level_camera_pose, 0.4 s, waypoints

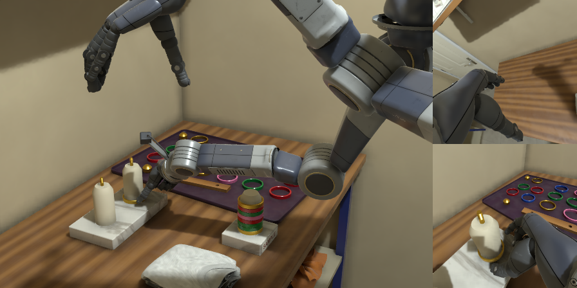R -187 664 1231, -61 79 10, 16 0 99, 45, tips 15 6 125, 15 87 125, 6 44 74, -10 39 64, -22 40 57. L -106 214 718, 0 100 0, 100 0 1, 96, tips 15 12 123, 21 -106 124, 4 -106 125, -13 -107 122, -28 -104 102. Base. Camera 721, 0 40 92, 100 1 0
R453666558439579510516500599045t500500500i500500500m500500500r500500500l500500500 L474553430500600500600500501096t500500500i500500500m500500500r500500500l500500500 B500500500

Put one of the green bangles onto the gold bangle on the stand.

R484663576440579512519500598045r500501502l500499502
